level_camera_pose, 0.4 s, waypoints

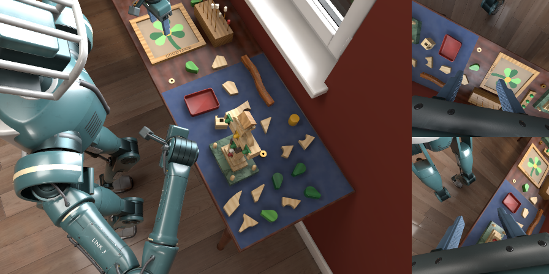R -56 964 398, -21 87 44, 24 -39 89, 65. L -100 969 826, 10 99 -2, -63 8 77, 64. Base. Camera 1284, 5 91 40, 100 -5 0
R486741349479587544524461589065 L475742456510599498437508577064 B500500500

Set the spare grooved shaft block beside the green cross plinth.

R487736352485559579560442554026 L477750466522595477411529535064
